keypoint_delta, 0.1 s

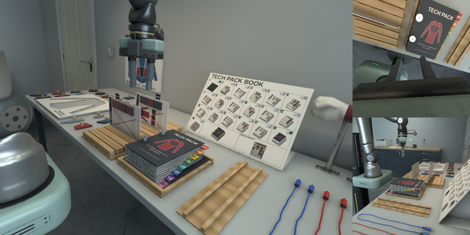R -93 99 550, 0 100 0, 94 0 -34, 40. Camera 349, 3 33 95, 100 -8 0

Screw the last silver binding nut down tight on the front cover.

done
